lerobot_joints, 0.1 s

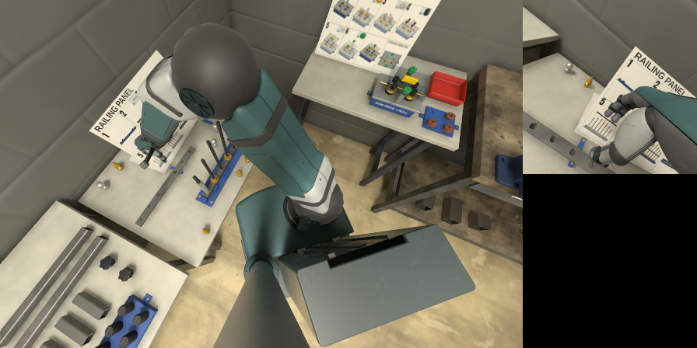R joints -50 30 113 0 7, 407 440 178, -6 5 -100, 72 70 -1, 54, tips 15 13 124, 24 83 125, 6 83 125. Torso joints 648. Base. Camera -6 158 814, 35 -10 -93, -28 -96 0
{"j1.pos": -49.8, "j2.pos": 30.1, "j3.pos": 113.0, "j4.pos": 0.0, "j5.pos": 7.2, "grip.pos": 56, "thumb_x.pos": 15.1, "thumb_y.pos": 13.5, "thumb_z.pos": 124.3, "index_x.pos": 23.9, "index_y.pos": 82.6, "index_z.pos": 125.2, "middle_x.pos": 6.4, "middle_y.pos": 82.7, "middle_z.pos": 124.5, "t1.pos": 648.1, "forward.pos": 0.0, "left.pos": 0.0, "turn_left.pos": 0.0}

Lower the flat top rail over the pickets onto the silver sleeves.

{"j1.pos": -52.4, "j2.pos": 36.3, "j3.pos": 112.6, "j4.pos": -6.0, "j5.pos": 10.0, "grip.pos": 52, "thumb_x.pos": 15.1, "thumb_y.pos": 15.1, "thumb_z.pos": 124.4, "index_x.pos": 24.0, "index_y.pos": 80.0, "index_z.pos": 125.6, "middle_x.pos": 6.4, "middle_y.pos": 80.1, "middle_z.pos": 125.6, "t1.pos": 648.1, "forward.pos": 0.4, "left.pos": 0.0, "turn_left.pos": 0.0}
